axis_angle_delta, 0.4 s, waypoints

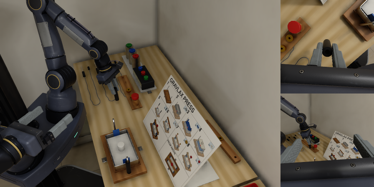R 356 -175 497, 14 99 -7, 97 -13 19, 110. L 290 287 185, 26 -3 -96, -16 -99 -2, 19. Base. Camera 774 -526 993, -30 68 -67, 93 36 -5

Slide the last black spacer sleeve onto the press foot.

right position: 0.1 0.0 0.0
left position: 4.7 -13.3 2.1; rotation: 0.01 0.14 -0.99 25.1; gripper: 0.0
base: 0.0 0.0 0.0
